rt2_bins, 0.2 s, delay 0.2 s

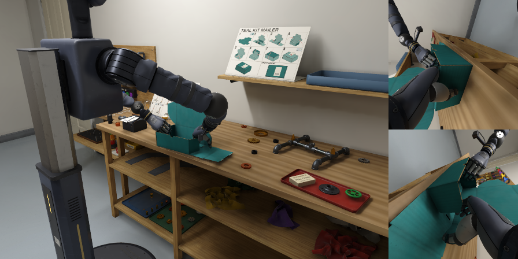R 587 -112 819, 49 8 -87, -13 99 2, 59, tips 14 7 124, 21 81 125, 4 81 125, -13 82 122, -27 84 109. L 540 141 820, 62 -8 -78, 14 99 1, 5, tips 16 -46 124, 21 -66 124, 4 -65 123, -12 -68 121, -28 -72 109. Base. Camera -461 -1004 1381, 70 64 -33, 67 -74 -1

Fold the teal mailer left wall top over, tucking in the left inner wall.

0 128 132 128 128 128 128 140 128 130 128 128 128 128 128 128 128 128 128 128 128 128 128 130 136 128 134 132 134 255 129 127 127 128 128 128 128 128 128 128 127 128 128 128 128 128 128 128
